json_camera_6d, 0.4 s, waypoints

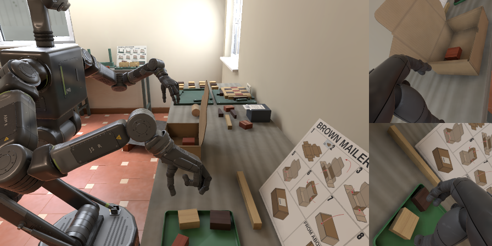R 7 180 628, 4 96 26, 99 -8 13, 61, tips 15 9 125, 24 85 125, 6 85 125, -10 40 66, -21 39 59. L -76 -118 1232, 15 96 23, -59 -10 80, 96, tips 15 12 123, 24 -105 125, 6 -106 125, -10 -40 66, -22 -39 60. Base. Camera 1304, -2 -92 -39
{"right": {"position": [0.007, 0.180, 0.628], "rotation": [-0.148, -0.252, 0.957, 0.988, -0.075, 0.133], "gripper": 0.061, "thumb": [0.015, 0.009, 0.125], "index": [0.024, 0.085, 0.125], "middle": [0.006, 0.085, 0.125], "ring": [-0.010, 0.040, 0.066], "little": [-0.021, 0.039, 0.059]}, "left": {"position": [-0.076, -0.118, 1.232], "rotation": [-0.792, 0.254, -0.556, -0.593, -0.097, 0.800], "gripper": 0.096, "thumb": [0.015, 0.012, 0.123], "index": [0.024, -0.105, 0.125], "middle": [0.006, -0.106, 0.125], "ring": [-0.010, -0.040, 0.066], "little": [-0.022, -0.039, 0.060]}, "base": [0.000, 0.000, 0.000]}

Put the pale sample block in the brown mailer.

{"right": {"position": [0.003, 0.208, 0.640], "rotation": [-0.148, -0.252, 0.956, 0.988, -0.075, 0.133], "gripper": 0.072, "thumb": [0.015, 0.003, 0.125], "index": [0.024, 0.091, 0.125], "middle": [0.006, 0.092, 0.125], "ring": [-0.010, 0.040, 0.066], "little": [-0.021, 0.039, 0.060]}, "left": {"position": [-0.076, -0.118, 1.233], "rotation": [-0.792, 0.254, -0.556, -0.593, -0.097, 0.800], "gripper": 0.096, "thumb": [0.015, 0.012, 0.123], "index": [0.024, -0.106, 0.124], "middle": [0.006, -0.106, 0.125], "ring": [-0.010, -0.040, 0.067], "little": [-0.021, -0.039, 0.060]}, "base": [0.000, 0.000, 0.000]}
